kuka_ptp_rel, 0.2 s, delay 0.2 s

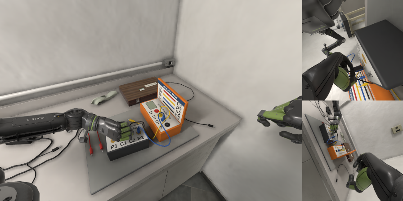R joints 47 46 2 132 -90 94 160, 386 -198 1191, 47 12 -87, 26 93 27, 14, tips 17 27 106, 17 68 108, 6 44 74, -10 40 66, -21 39 60. L joints 60 89 -84 121 -12 38 1, 387 213 1021, 76 -54 -35, 57 82 -3, 0, tips 18 -38 105, 19 -52 107, 7 -43 69, -10 -40 61, -20 -39 54. Torso joints 458. Base. Camera 103 28 1439, 74 26 -63, 33 -94 0

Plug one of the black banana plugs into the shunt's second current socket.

R: GRIP(14.0)
L: GRIP(0.6)
L: SET_index({index_x 0.6, index_y 1.0, index_z 0.3})
L: SET_middle({middle_x 0.0, middle_y 0.0, middle_z -0.9})
L: SET_ring({ring_x 0.1, ring_y -0.4, ring_z -1.4})
